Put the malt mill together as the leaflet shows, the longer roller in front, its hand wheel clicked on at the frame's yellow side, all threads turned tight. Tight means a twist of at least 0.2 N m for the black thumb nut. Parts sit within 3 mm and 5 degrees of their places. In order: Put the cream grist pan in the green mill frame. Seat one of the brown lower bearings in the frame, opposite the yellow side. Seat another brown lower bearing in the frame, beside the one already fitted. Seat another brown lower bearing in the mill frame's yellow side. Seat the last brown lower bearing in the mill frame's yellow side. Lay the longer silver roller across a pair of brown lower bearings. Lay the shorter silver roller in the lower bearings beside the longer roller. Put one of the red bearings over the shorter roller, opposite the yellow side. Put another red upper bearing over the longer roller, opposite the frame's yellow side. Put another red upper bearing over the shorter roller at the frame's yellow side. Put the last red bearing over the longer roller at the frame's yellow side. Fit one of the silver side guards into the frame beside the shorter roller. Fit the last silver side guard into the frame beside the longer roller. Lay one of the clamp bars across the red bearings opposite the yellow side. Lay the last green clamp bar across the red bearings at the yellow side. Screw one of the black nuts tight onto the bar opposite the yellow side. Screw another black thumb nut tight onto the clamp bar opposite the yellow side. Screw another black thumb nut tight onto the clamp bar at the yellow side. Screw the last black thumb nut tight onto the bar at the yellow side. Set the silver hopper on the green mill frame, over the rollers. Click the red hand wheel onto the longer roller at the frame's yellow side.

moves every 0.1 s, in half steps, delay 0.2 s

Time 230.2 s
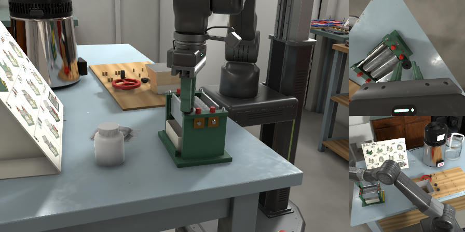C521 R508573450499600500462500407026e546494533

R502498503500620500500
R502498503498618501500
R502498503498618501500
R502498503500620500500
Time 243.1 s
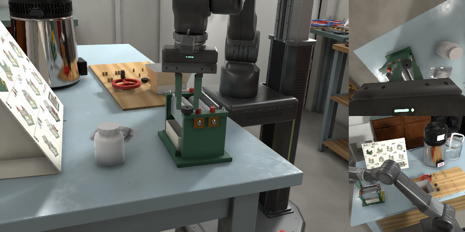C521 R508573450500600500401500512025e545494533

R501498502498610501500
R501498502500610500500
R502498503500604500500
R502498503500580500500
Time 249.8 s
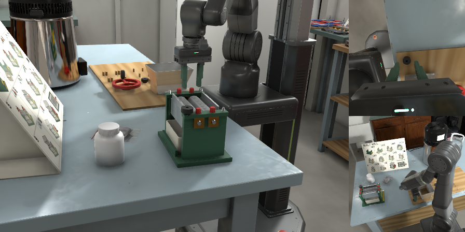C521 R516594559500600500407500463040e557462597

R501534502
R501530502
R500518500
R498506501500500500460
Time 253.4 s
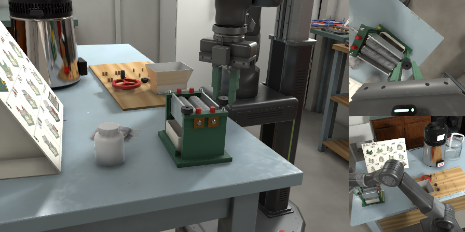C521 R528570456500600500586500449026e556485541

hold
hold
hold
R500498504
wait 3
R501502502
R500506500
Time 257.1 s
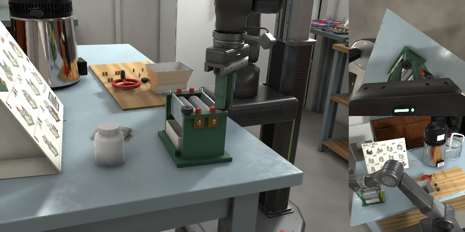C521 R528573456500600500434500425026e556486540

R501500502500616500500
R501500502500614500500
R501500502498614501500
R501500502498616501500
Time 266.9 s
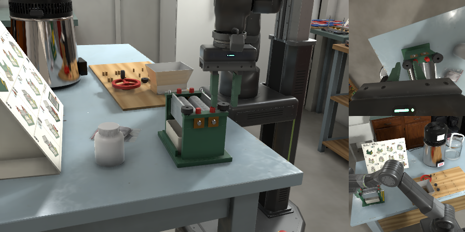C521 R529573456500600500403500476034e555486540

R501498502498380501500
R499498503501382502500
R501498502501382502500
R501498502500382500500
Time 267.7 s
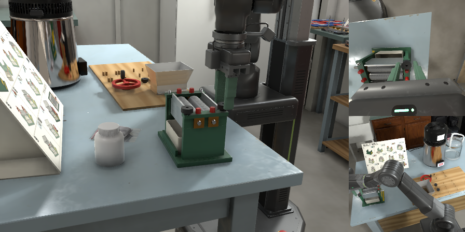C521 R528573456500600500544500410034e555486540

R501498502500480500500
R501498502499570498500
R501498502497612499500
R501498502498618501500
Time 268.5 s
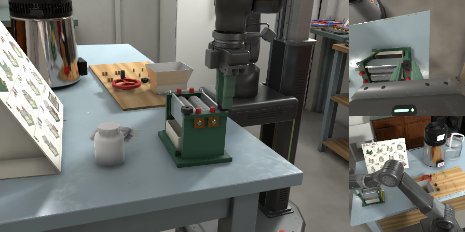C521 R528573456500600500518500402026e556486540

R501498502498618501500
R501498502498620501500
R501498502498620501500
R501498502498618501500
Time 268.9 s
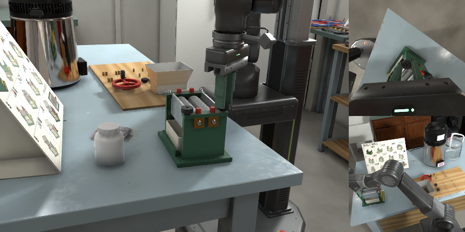C521 R528573456500600500435500424026e555486540

R501498502498618501500
R501498502498620501500
R501498502498620501500
R501498502498618501500
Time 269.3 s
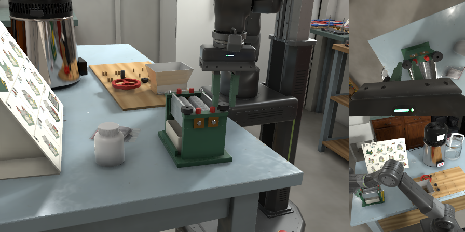C521 R528573456500600500400500503026e555486540

R501498502500618500500
R501498502500620500500
R501498502500620500500
R501498502500618500500
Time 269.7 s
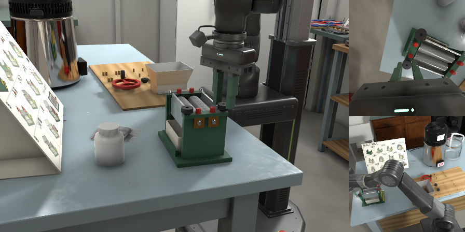C521 R528573456500600500440500580026e555486540

R501498502500618500500
R501498502500620500500
R501498502500620500500
R501498502500618500510
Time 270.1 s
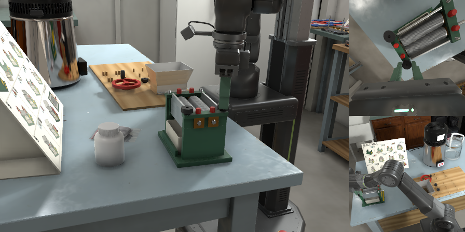C521 R528573456500600500525500597026e555486540

R501498502500618500508
R501498502500610500500
R501498502500570500500
R501498502500526500500
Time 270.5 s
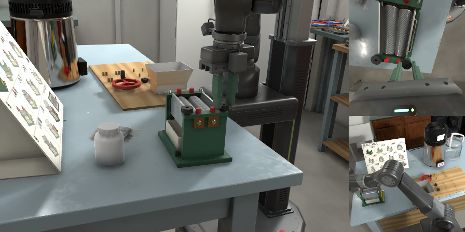C521 R528573456500600500591500541026e555486540

hold
hold
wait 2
R499498503500450500500
R499498503500400500500
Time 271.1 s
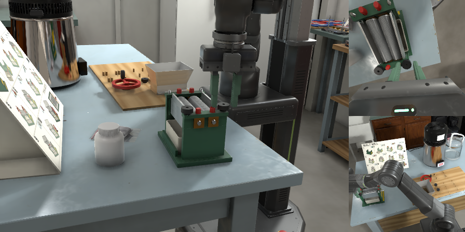C521 R529573456500600500599500511034e555486540

R501498502500382500500
R502498503500382500500
R502498503500382500500
R499498503500380500500
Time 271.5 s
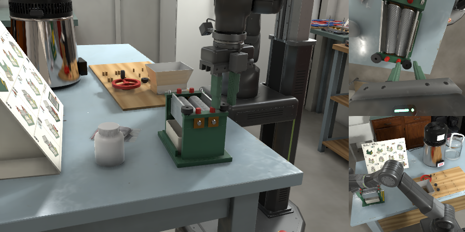C521 R528573456500600500577500564034e556486540

R499498503500380500500
R499498503500382500500
R501498502500382500500
R501498502500382500500
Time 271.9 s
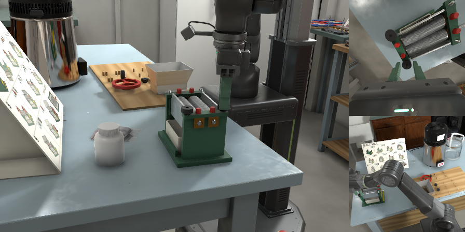C521 R528573456499600500498500600034e556486540

R501498502500380500500
R499498503500380500500
R499500503500382500500
R501500502501382502500
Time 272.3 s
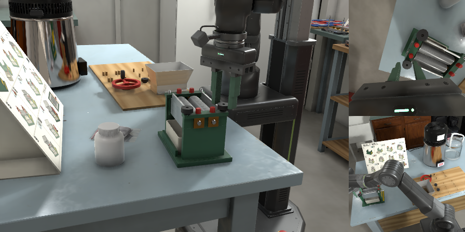C521 R529573456500600499421500561034e556486541

R501498502501382502500
R501498502500380500500
R499498503500380500500
R499498503500382500500
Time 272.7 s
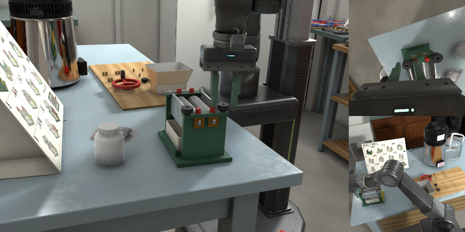C521 R529573456499600500403499477034e556486540

R501498502500382500500
R501498502500382500500
R501498502500380500500
R501498502500380500500
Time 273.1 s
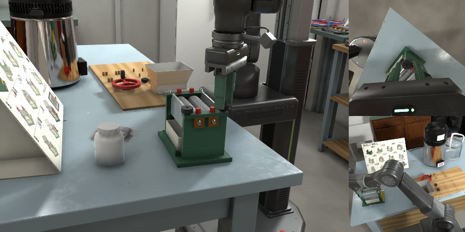C521 R528573456500600500458500409034e555486540

R501498502498382501500
R501498502498382501484
R500496504500382500500
R499498503500398500500
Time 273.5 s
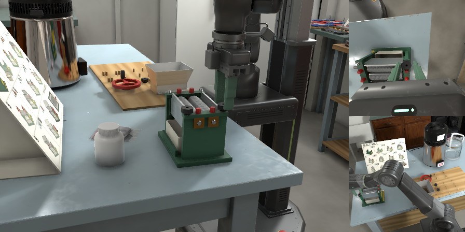C521 R529573456500600500544500410034e555486540

R499498503500480500500
R501498502500568500500
R501498502500610500500
R501498502498618501500
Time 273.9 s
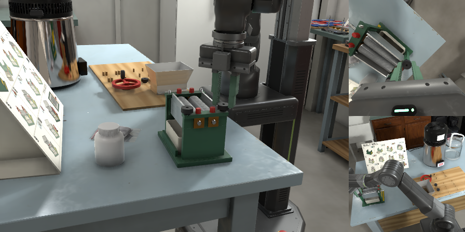C521 R529573456500600500586500449025e555486540

R501498502500620500490
R501498502500620500500
R501498502500620500500
R499498503500618500500
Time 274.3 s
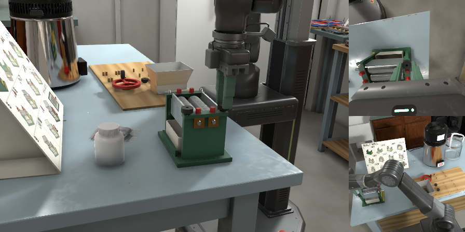C521 R529573456500600500518500402025e555486540

R499498503500618500500
R499498503500620500500
R501498502500620500500
R501498502500618500500
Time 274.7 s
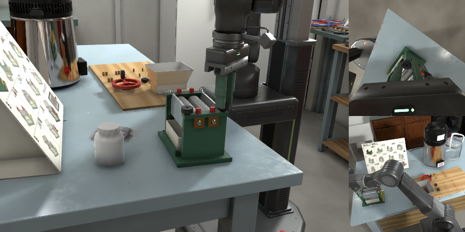C521 R529573456500600500435500424025e555486540

R501498502498618501500
R501498502498620501500
R502498503500620500500
R502498503500618500500
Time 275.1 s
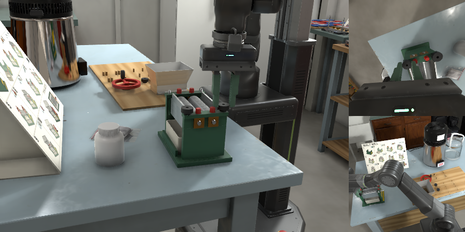C521 R528573456500600500400500503025e555486540

R502498503500618500500
R502498503500618500500
R502498503500620500500
R501498502500620500500
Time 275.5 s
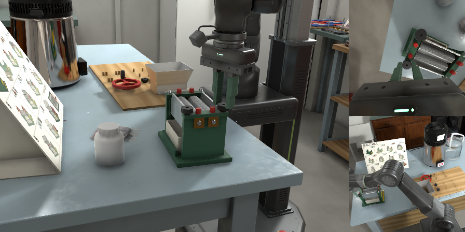C521 R528573456500600500440500580025e556486540

R501498502500618500500
R501498502498618501500
R501498502498620501500
R501498502497620499510
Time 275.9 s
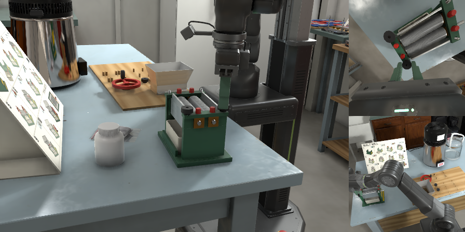C521 R528573456500600501525500597025e555486540

R501498502498618501509
R501498502498610501500
R501498502498570501500
hold
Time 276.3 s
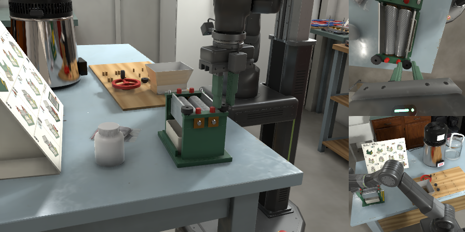C521 R528573456500600500591500541025e555486540

R501498502500504500500
hold
hold
hold
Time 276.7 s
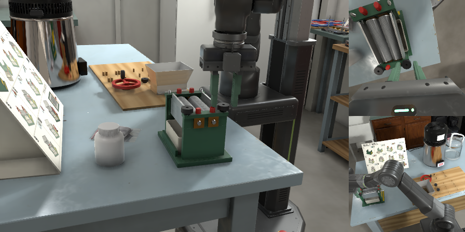C521 R529573456500600500599500511034e556486540

R499500503500450500500
R501500502500400500500
R501498502500382500500
R501498502500382500500
R499498503500382500500
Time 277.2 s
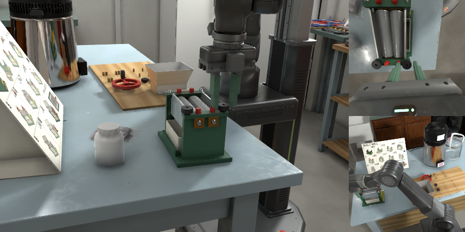C521 R529573456500600500589500546034e555486540

R499498503500380500500
R499498503500380500500
R501498502500382500500
R501498502500382500500
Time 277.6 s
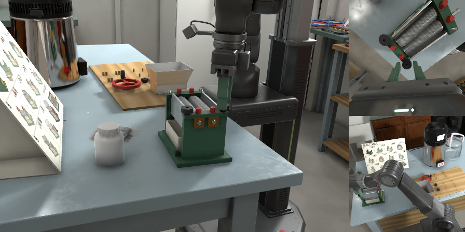C521 R528573456500600500520500598034e556486540

R501498502500382500500
R499498503500382500500
R499498503500380500500
R502498503500380500500
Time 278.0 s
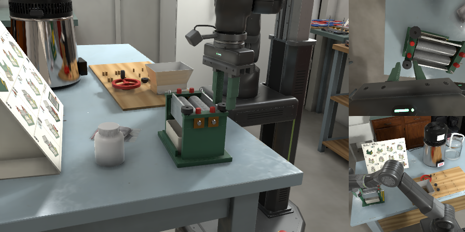C521 R529573456500600500436500577034e556486540

R502498503500382500500
R501498502500382500500
R499498503501382502500
R499498503501380502500
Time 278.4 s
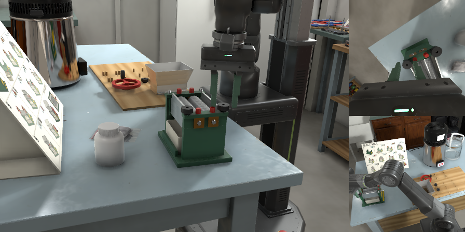C521 R529573456500600499400500498034e556486541

R501498502500380500500
R501500502500382500500
R501500502500382500500
R501498502500382500500
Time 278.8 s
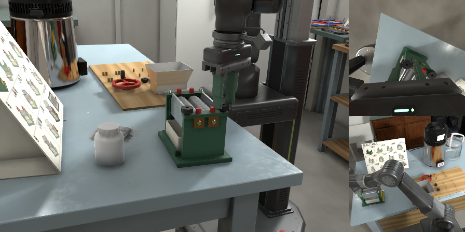C521 R529573456500600500439500421034e555486540

R499496503500382500500
R499498503500380500500
R501498502500380500466
R501498502500382500500
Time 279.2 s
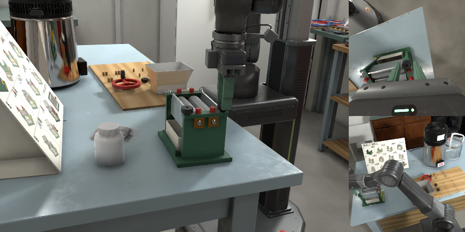C521 R529573456500600500523500403034e555486540

R501498502500390500500
R499498503500430500500
hold
R501498502
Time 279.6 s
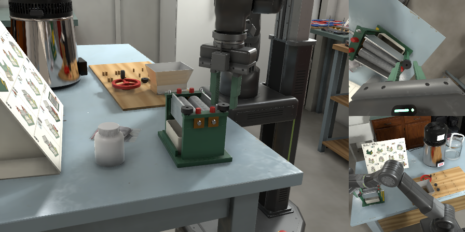C521 R529573456500600500589500455033e555486540

hold
hold
hold
R501498502497544499500
R501498502497590499500
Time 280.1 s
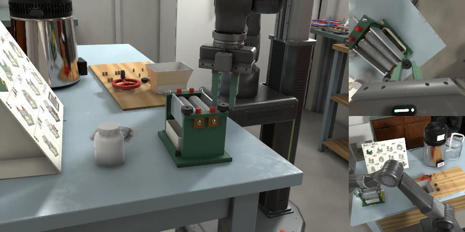C521 R528573456500600500594500465025e555486540

R501498502500608500500
R501498502499608498500
R501498502499608498500
R501498502498608501500
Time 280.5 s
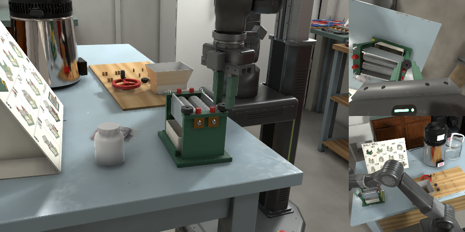C521 R528573456500600500554500416025e556486540

R501498502498608501500
R501498502500610500500
R501498502497610499500
R501498502497604499500
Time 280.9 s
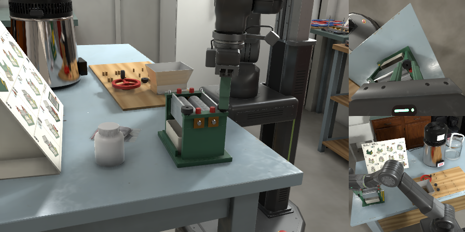C521 R528573456500600500476500403025e556486540

R501498502500578500500
R501498502500550500500
R501498502500538500500
R501498502498536501500
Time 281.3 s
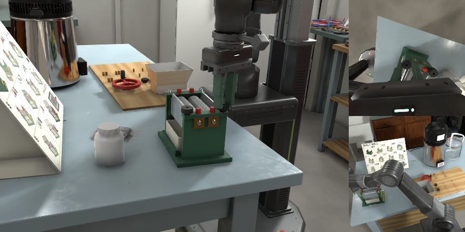C521 R528573456500600500421500438025e555486540

R501498502498536501500
R501498502500542500500
R501498502500566500500
R501498502498592501500
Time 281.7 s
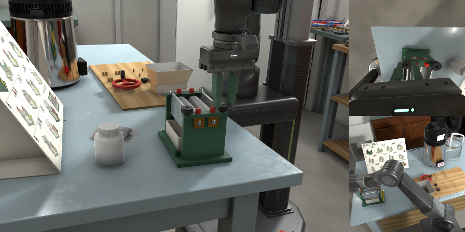C521 R528573456500600500407500462025e555486540

R501498502498606501500
R501498502500608500500
R501498502500608500500
R501498502500608500500
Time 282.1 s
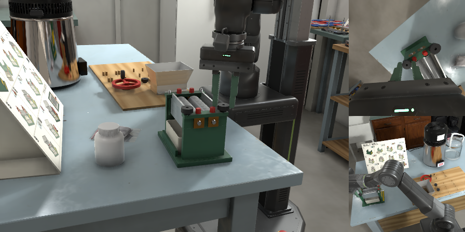C521 R528573456500600500405500530025e555486540

R501498502498608501500
R501498502498610501500
R501498502500610500500
R501498502500606500500
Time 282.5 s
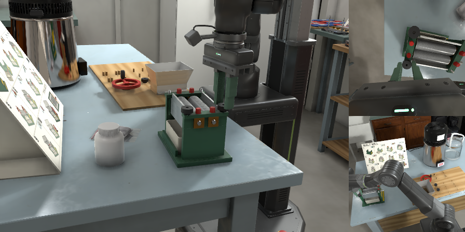C521 R528573456499600500456500590025e556486540

R501498502500492500500
hold
hold
hold
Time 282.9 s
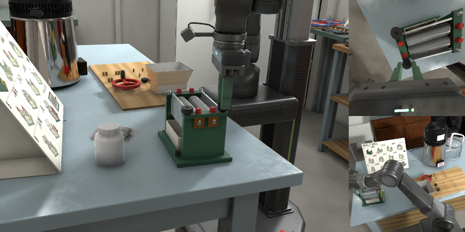C521 R528573456499600500483500599026e556486540

hold
R501498502500510500500
R501498502500524500500
R501498502498534501500
R499498503498534501500
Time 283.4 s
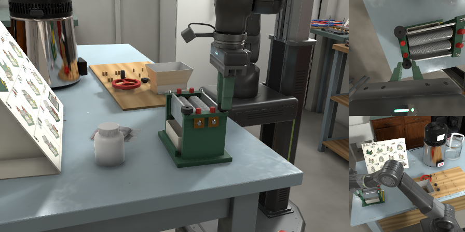C521 R529573456499600500484500599026e556486540

R501498502500534500500
R499498503500536500500
R499498503500536500500
R499498503500532500500
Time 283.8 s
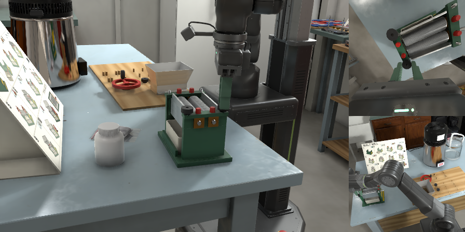C521 R529573456499600500508500600025e556486540

R501498502500520500500
R501498502498510501500
hold
hold
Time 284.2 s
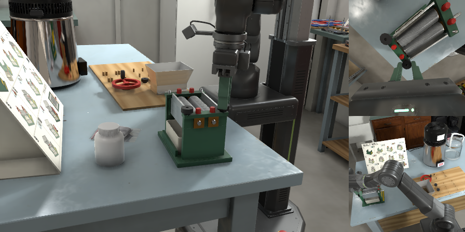C521 R528573456499600500527500596025e556486540

R499498503500502500510
R499498503500502500508
hold
hold
hold
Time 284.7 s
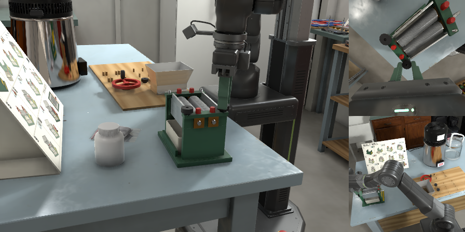C521 R529573456499600500528500596026e556486540

hold
R501496502
R500482504
R498470513500498500500
R490472543500492500500
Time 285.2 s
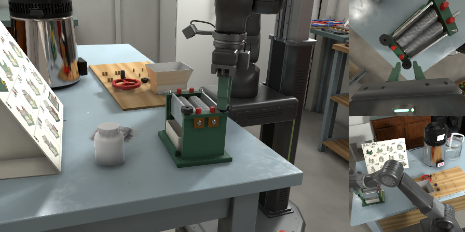C521 R528573456499600500529500596033e556486540

R480482575500488500503
R477492598499484498500
R475500606500480500500
R473504607500478500500
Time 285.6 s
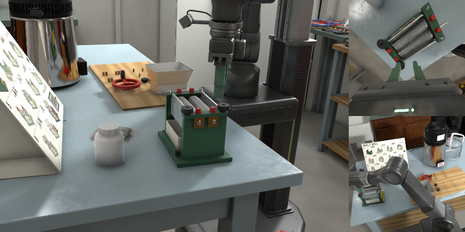C521 R526568464499600500524500597033e555480548

R473504607500478500500
R471506608500478500500
R471506608502476499500
R473506607502476499500
